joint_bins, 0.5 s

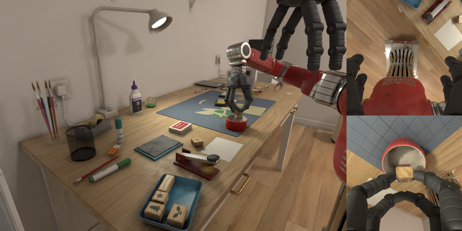R joints 117 106 -81 129 -64 101 29, 308 -424 93, 0 28 -96, -100 1 0, 21, tips 18 -17 146, 18 20 147, -18 5 142, -18 -5 142. L joints 154 11 -91 84 -41 102 -12, 398 -25 344, 0 0 -100, 0 -100 0, 126, tips 18 74 147, 18 -74 147, -18 -74 147, -18 74 147. Torso joints 218. Camera 667 347 384, -10 -93 -36, -99 11 -1

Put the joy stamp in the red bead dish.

118 134 116 133 115 110 120 13 128 128 128 128 128 128 128 128 128 128 128 128 128 128 128 128 128 128 128 255 128 128 128 128 128 128 128 128 128 128 128 128 128
